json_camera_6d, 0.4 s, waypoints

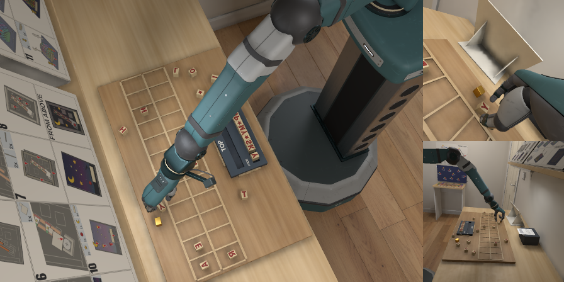R -132 161 1175, -2 40 92, -80 54 -25, 17, tips 15 24 124, 15 69 126, 7 44 74. Base. Camera 1206, 2 -39 -92
{"arm": {"position": [-0.132, 0.161, 1.175], "rotation": [0.599, 0.739, -0.309, -0.800, 0.543, -0.254], "gripper": 0.017, "thumb": [0.015, 0.024, 0.124], "index": [0.015, 0.069, 0.126], "middle": [0.007, 0.044, 0.074]}, "base": [0.000, 0.000, 0.000]}

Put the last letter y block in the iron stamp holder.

{"arm": {"position": [-0.132, 0.174, 1.188], "rotation": [0.613, 0.731, -0.300, -0.790, 0.557, -0.256], "gripper": 0.015, "thumb": [0.015, 0.026, 0.124], "index": [0.015, 0.066, 0.125], "middle": [0.006, 0.044, 0.074]}, "base": [0.000, 0.000, 0.000]}
